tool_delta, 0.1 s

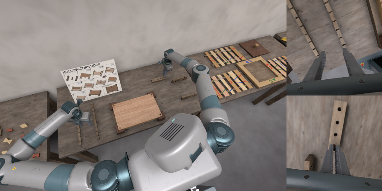R 224 1029 864, 0 100 0, -33 0 94, 7. L -384 945 331, 0 100 0, 100 0 7, 49. Base. Camera 1904, 2 85 52, 100 -2 0

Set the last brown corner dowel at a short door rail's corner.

R500500492500500500493 L500500500500500500500 B500500500
